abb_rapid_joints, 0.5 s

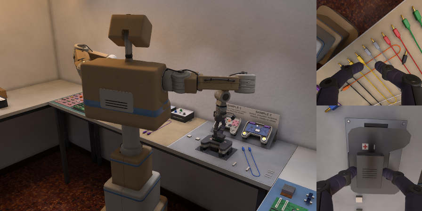R joints 101 79 -115 126 -77 -7 -31, 251 -435 95, 0 0 -100, -97 24 0, 40, tips 0 -28 146, 0 29 146. L joints 111 50 -118 125 -73 3 24, 316 315 141, 0 0 -100, 75 66 0, 18, tips 0 18 146, 0 -17 146. Torso joints 582. Base. Camera -1162 -710 793, 85 40 -35, 42 -91 0
T_ROB_R: MoveAbsJ [101.2,79.5,-114.9,126.0,-77.0,-7.0,-30.8], vmax, fine, tool0;
T_ROB_R: g_MoveTo 39.9;
T_ROB_R: Set_thumb [0.0,-27.9,146.1];
T_ROB_R: Set_index [0.0,28.6,146.4];
T_ROB_L: MoveAbsJ [110.5,49.7,-117.6,125.0,-72.7,3.5,23.8], vmax, fine, tool0;
T_ROB_L: g_MoveTo 18.3;
T_ROB_L: Set_thumb [0.0,17.6,146.2];
T_ROB_L: Set_index [0.0,-17.4,146.3];
Set_torso [582.1];
Set_base [0.0,0.0,0.0];

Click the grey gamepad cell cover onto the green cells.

T_ROB_R: MoveAbsJ [101.1,78.9,-114.8,126.0,-77.0,-7.0,-30.3], vmax, fine, tool0;
T_ROB_R: g_MoveTo 25.0;
T_ROB_R: Set_thumb [0.0,-23.2,144.8];
T_ROB_R: Set_index [0.0,21.4,145.0];
T_ROB_L: g_MoveTo 18.2;
T_ROB_L: Set_thumb [0.0,17.4,146.1];
T_ROB_L: Set_index [0.0,-16.8,146.2];
Set_base [0.0,0.1,0.0];
